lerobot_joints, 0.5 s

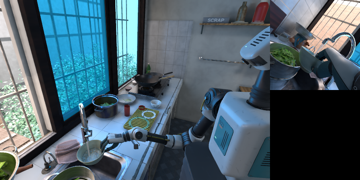R joints 5 13 98 47 -29 -34, 569 -228 129, 62 20 -76, 72 23 65, 0, tips 16 41 122, 24 56 124, 5 56 124, -10 43 56, -22 42 51. Torso joints 432. Base. Camera 351 407 819, 6 -91 -41, -100 -7 2
{"j1.pos": 4.6, "j2.pos": 12.9, "j3.pos": 98.3, "j4.pos": 46.8, "j5.pos": -29.3, "j6.pos": -33.7, "grip.pos": 0, "thumb_x.pos": 16.3, "thumb_y.pos": 41.4, "thumb_z.pos": 122.5, "index_x.pos": 23.8, "index_y.pos": 55.8, "index_z.pos": 124.2, "middle_x.pos": 5.2, "middle_y.pos": 55.9, "middle_z.pos": 124.0, "ring_x.pos": -10.5, "ring_y.pos": 43.1, "ring_z.pos": 55.7, "little_x.pos": -22.0, "little_y.pos": 41.9, "little_z.pos": 50.9, "t1.pos": 432.4, "forward.pos": 0.0, "left.pos": 0.0, "turn_left.pos": 0.0}

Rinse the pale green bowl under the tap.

{"j1.pos": 4.4, "j2.pos": 15.4, "j3.pos": 97.9, "j4.pos": 50.1, "j5.pos": -28.2, "j6.pos": -34.5, "grip.pos": 0, "thumb_x.pos": 18.8, "thumb_y.pos": 61.7, "thumb_z.pos": 113.4, "index_x.pos": 21.4, "index_y.pos": 44.5, "index_z.pos": 119.5, "middle_x.pos": 5.3, "middle_y.pos": 46.2, "middle_z.pos": 118.1, "ring_x.pos": -10.6, "ring_y.pos": 42.8, "ring_z.pos": 55.8, "little_x.pos": -21.3, "little_y.pos": 41.1, "little_z.pos": 51.1, "t1.pos": 432.5, "forward.pos": 0.0, "left.pos": -0.1, "turn_left.pos": 0.0}
